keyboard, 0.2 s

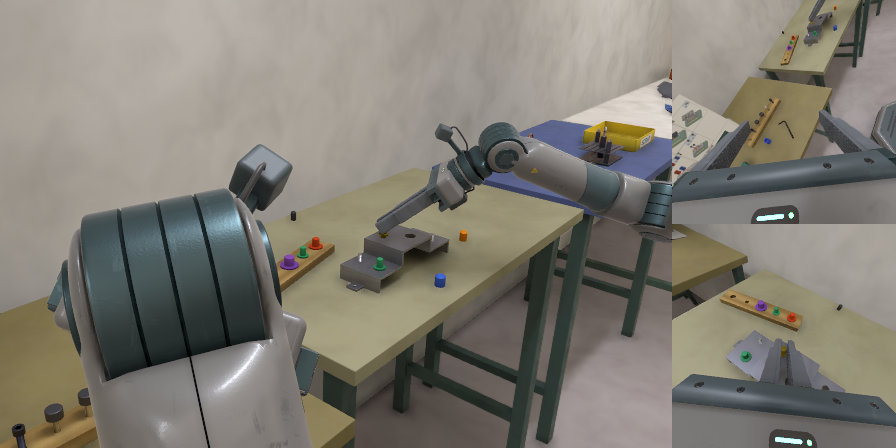R 102 456 1119, -75 64 16, 20 0 98, 10. L -107 282 423, -17 62 76, 94 33 -5, 128. Base. Camera 544, 1 38 93, 100 -2 0

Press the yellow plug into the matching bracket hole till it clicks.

R> f9 l1 x10
